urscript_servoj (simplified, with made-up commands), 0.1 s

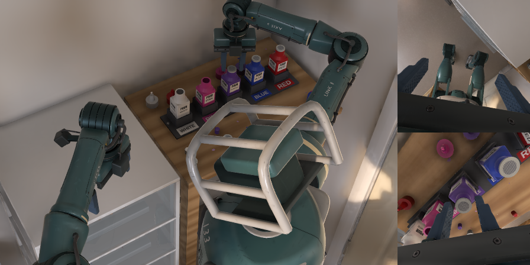R joints 26 108 -20 99 -73 94 -116, 326 -532 127, -1 -1 -100, -88 -48 1, 37. L joints 137 24 -97 98 -46 97 -106, 348 58 274, 0 0 -100, 0 -100 0, 110. Torso joints 266. Base. Camera -120 653 1336, 27 -59 -77, -89 -45 3
right: servoj([0.4485, 1.8821, -0.3493, 1.7321, -1.2818, 1.6487, -2.0179])
right: rq_move(168)
left: servoj([2.3892, 0.4227, -1.6925, 1.7069, -0.8041, 1.6928, -1.8560])
left: rq_move(0)
set_torso([0.266])
set_base([0.000, 0.000, 0.0000])

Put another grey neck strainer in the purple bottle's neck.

right: servoj([0.4738, 1.9036, -0.3624, 1.7578, -1.2624, 1.6531, -2.0053])
set_base([0.000, 0.000, -0.0002])
